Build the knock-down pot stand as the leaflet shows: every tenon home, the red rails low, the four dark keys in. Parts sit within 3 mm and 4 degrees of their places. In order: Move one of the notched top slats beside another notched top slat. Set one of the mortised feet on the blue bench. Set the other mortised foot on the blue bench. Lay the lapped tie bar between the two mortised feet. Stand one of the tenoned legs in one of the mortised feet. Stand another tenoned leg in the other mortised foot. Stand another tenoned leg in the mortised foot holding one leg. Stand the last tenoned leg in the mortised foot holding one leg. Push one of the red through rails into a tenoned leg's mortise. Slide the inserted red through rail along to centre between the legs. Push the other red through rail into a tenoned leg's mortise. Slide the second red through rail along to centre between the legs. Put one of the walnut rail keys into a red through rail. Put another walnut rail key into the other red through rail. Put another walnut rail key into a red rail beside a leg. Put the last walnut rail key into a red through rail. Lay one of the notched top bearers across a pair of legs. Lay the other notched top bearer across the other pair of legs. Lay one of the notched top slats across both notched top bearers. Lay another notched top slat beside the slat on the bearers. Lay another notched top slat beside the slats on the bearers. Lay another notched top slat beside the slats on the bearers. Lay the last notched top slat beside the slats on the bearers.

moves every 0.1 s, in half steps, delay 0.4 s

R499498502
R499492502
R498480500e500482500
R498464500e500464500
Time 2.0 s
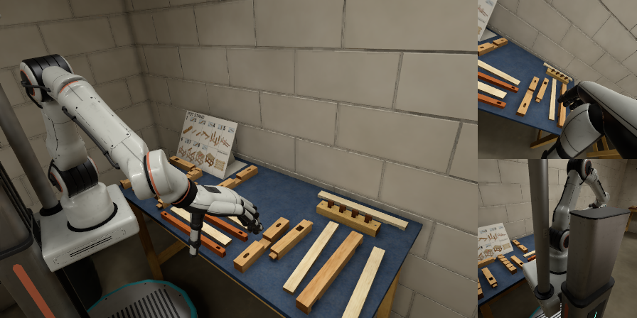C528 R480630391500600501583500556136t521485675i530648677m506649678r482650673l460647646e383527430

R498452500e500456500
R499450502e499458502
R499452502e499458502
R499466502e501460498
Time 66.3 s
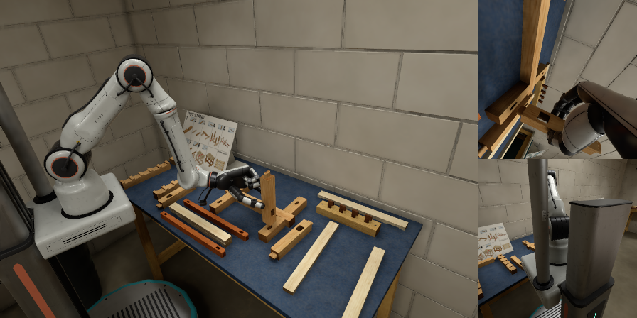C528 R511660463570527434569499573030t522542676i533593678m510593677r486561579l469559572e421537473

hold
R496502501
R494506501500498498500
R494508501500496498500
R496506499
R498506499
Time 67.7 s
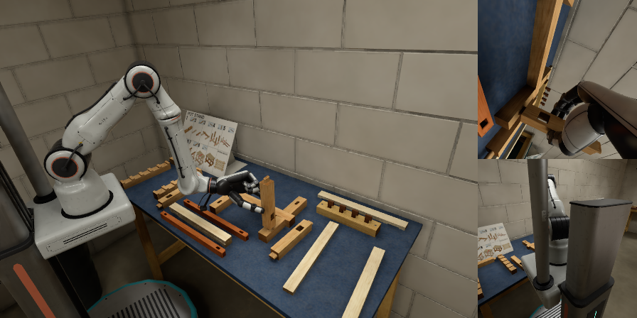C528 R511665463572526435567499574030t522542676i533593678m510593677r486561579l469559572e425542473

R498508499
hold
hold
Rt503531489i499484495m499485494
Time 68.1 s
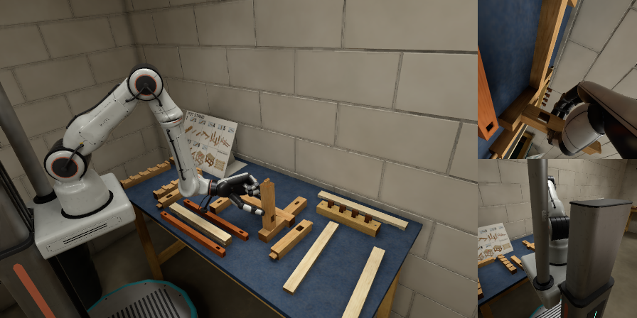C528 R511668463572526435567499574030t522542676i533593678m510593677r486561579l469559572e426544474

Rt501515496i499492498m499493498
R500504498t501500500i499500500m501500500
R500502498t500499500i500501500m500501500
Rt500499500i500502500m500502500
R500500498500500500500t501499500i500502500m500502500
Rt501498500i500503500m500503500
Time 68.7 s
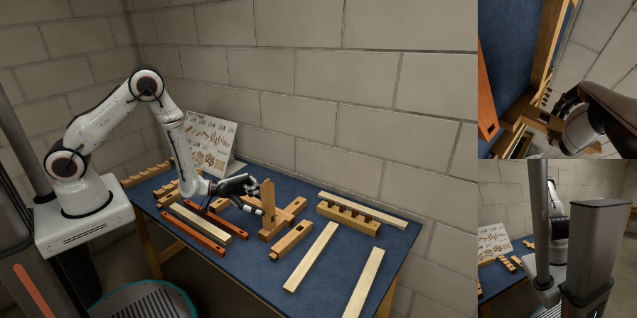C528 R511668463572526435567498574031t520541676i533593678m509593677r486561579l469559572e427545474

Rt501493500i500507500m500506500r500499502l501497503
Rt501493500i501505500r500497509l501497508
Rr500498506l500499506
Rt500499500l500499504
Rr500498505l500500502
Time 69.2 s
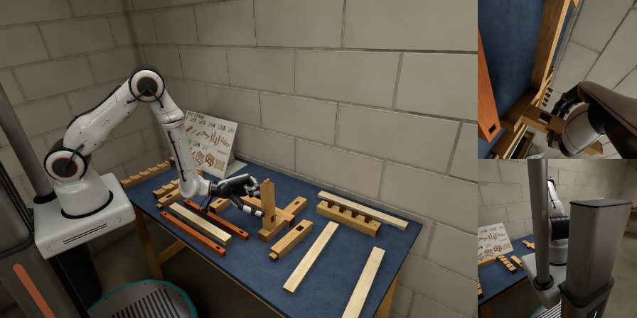C528 R511668463572526435567499574037t521538676i533596678m509596678r486561579l469559572e427545474

Rr500497505l501500502
R496498501l501500502
Rr500500503l501500502
Rl500500503
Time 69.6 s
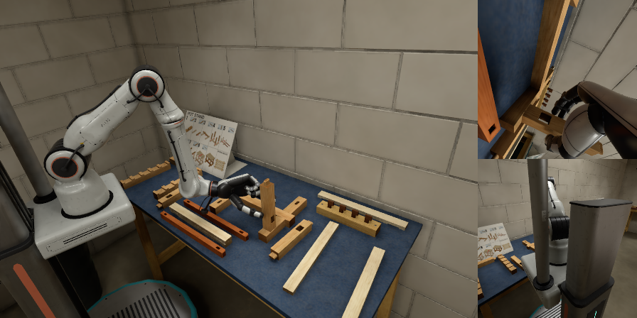C528 R511668463572526435567499574048t521531676i534601678m509601678r486559586l469556579e427545474

Rr500501502
hold
Rl501499501
R488496509
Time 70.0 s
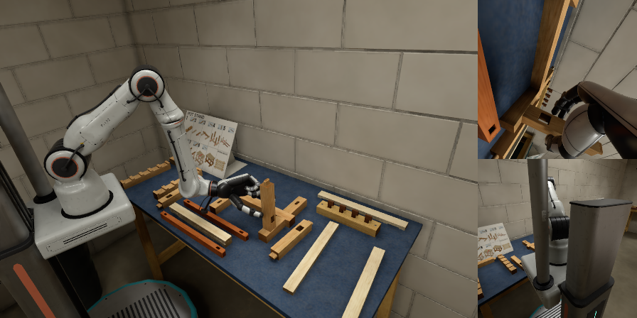C528 R511668464572526435567499574048t521532676i534601678m509601678r486556592l470556582e427545474

R471490523
R455486544500496502500
R446486558499488504500
R444490567497478505500
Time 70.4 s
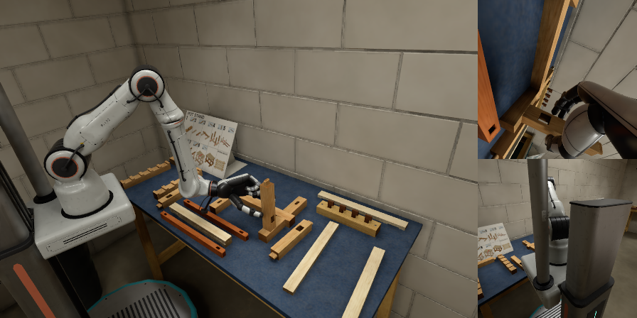C528 R511668464572526435567499574048t521532676i534601678m509601678r486557594l470555584e427545474

R450498565496470507500
R457502563496466509500
R459502561496464509500
R460502559496464509500
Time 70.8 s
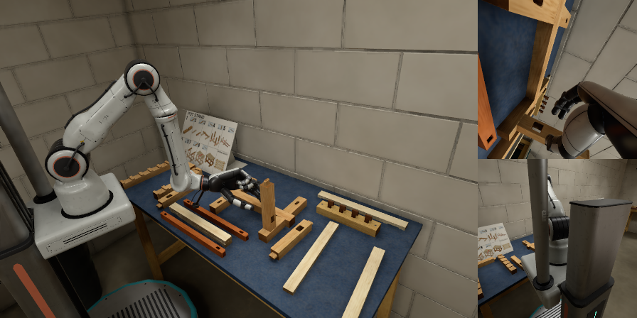C528 R501666474575527440562500578048t521532676i534601678m509601678r486557594l470555585e422541480

R461504561498462511500
R463504560498464511500
R460504559498462509500
R462502558498462509500
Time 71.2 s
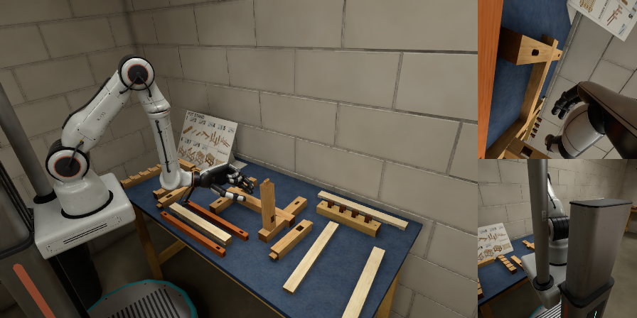C528 R492666489586530459541507591048t521532676i534601678m509601678r486557594l470555585e418537481

R462502556498462509500
R462504556498464509500
R464504556500462508500
R464502556500462508500
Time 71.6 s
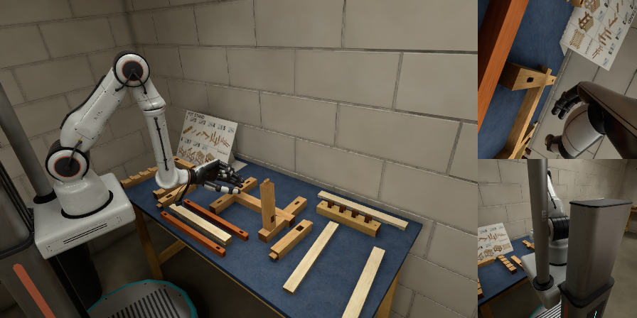C528 R484668504592535483514511598048t521532676i534601678m509601678r486557594l470555585e416534480

R463502554498462509500
R466504555498462509500
R466504555497462507500
R465502553497462507500
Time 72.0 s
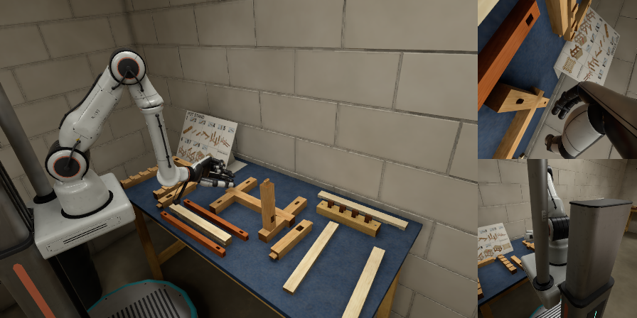C528 R476669518591540507487513598048t521532676i534601678m509601678r486557594l470555585e414532478

R465500553496462507500
R467502553496462507500
R467502553496462507500
R469502550496462507500
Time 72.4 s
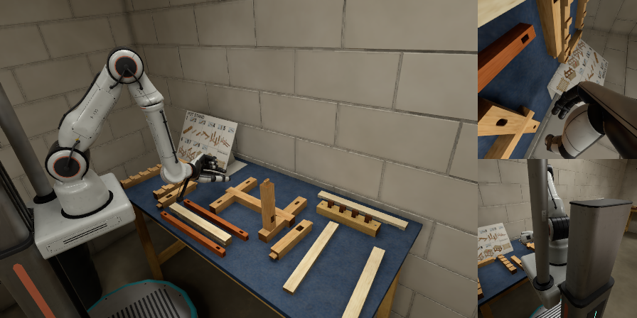C528 R468670532585544530461514591048t521532676i534601678m509601678r486557594l470555585e413530477

R469500550495462505500
R466500549495462505500
R466500549493462506500
R468500549493464506500
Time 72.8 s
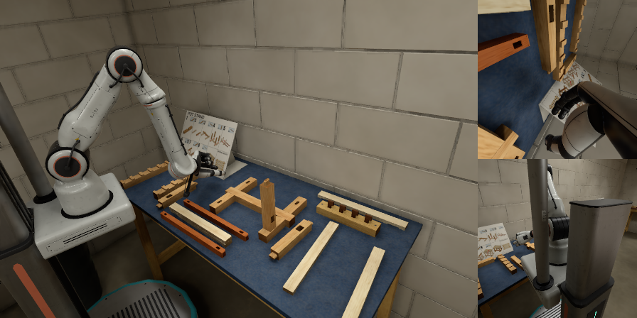C528 R460671544572549549437516576048t521532676i534601678m509601678r486557594l470555585e412530478

R467498551493464504500
R466498549493464504500
R466498549493464504500
R466498547492464502500
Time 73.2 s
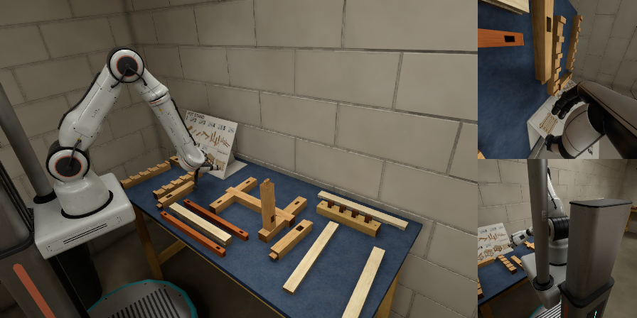C528 R451671556554554565418516555048t521532676i534601678m509601678r486557594l470555585e411531481

R466496547490462502500
R466494547490464502500
R466494547490466500500
R464494548490466500500
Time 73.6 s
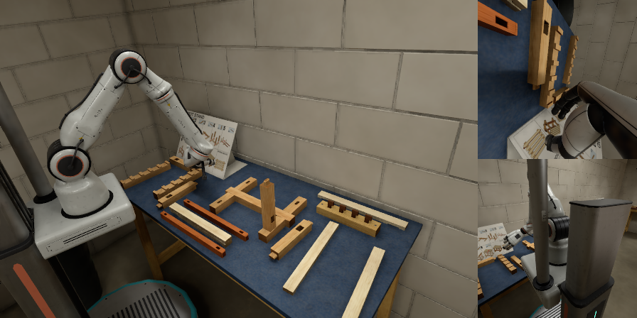C528 R443672568534559573406517530048t521532676i534601678m509601678r486557594l470555585e411533487

R464494548490466500500
R464494548487466499500
R463494546487466499500
R462494546489466498500
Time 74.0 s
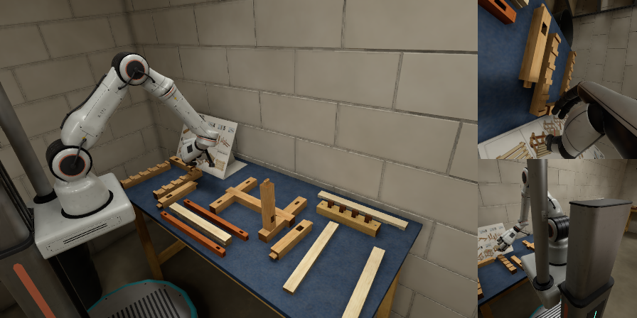C528 R434671579514565575402518503048t521532676i534601678m509601678r486557594l470555585e409536494

R461494544489466496500
R459494545486466495500
R457494545486466495500
R458498541488468495500
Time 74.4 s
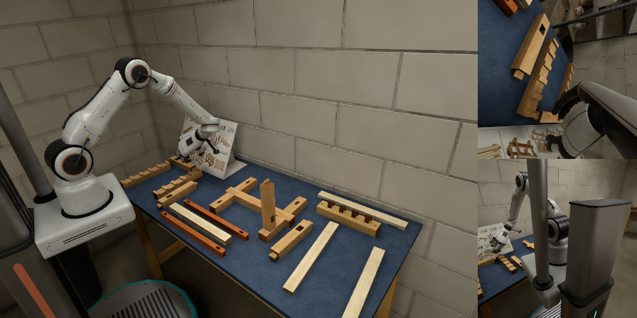C528 R425671589495572569405517475048t521532676i534601678m509601678r486557594l470555585e407541503

R458500539490470492500
R461502536490472492500
R463506533490474494500
R471516525493480496500
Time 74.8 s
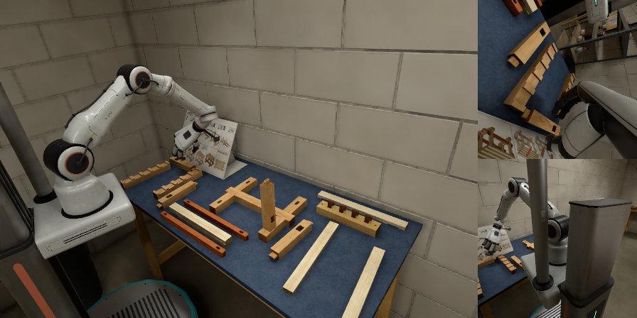C528 R415670598480579558415516449048t521532676i534601678m509601678r486557594l470555585e403549513

R477530518495486495500
R485538508499492496500
R494542501
R500530498
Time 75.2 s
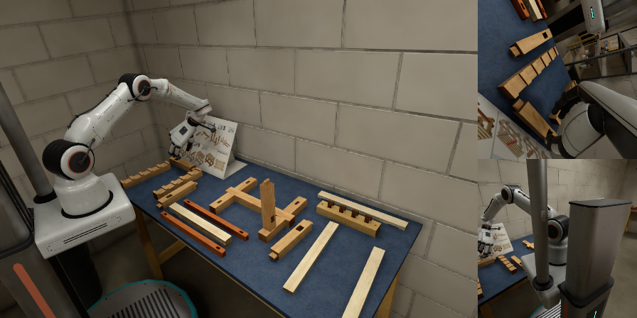C528 R407672606473584547429515432048t521532676i534601678m509601678r486557594l470555585e398558522

hold
hold
R499496496500500500500
hold
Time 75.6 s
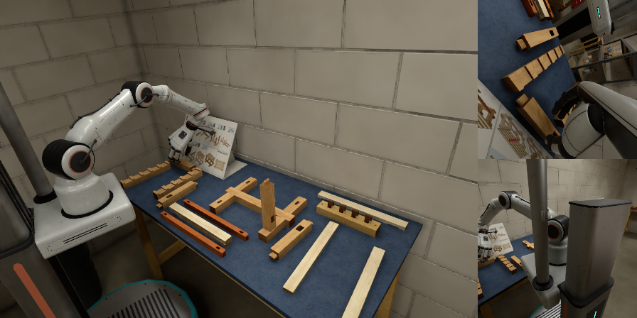C528 R404681607473586544433515428048t521532676i534601678m509601678r486557594l470555585e397566527

hold
R500512500
R500526500
R500530500
R500524498
